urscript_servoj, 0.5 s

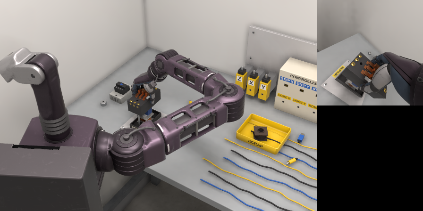R joints 96 58 -94 108 102 -55 -14, 480 -140 114, -1 0 -100, 48 88 -1, 53, tips 13 6 104, 18 71 105, 4 72 105, -11 71 102, -22 71 91. Torso joints 609. Base. Camera -685 -349 1042, 77 11 -63, 10 -99 -4
servoj([1.6831, 1.0159, -1.6373, 1.8906, 1.7834, -0.9609, -0.2375])
rq_move(88)
set_thumb([0.013, 0.006, 0.104])
set_index([0.018, 0.071, 0.105])
set_middle([0.004, 0.072, 0.105])
set_ring([-0.011, 0.071, 0.102])
set_little([-0.022, 0.071, 0.091])
set_torso([0.609])
set_base([0.000, 0.000, 0.0000])

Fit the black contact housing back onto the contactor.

servoj([1.6570, 1.0100, -1.6422, 1.8841, 1.7769, -0.9470, -0.2569])
rq_move(134)
set_thumb([0.012, 0.030, 0.101])
set_index([0.018, 0.060, 0.105])
set_middle([0.003, 0.064, 0.104])
set_ring([-0.011, 0.068, 0.102])
set_little([-0.022, 0.069, 0.092])
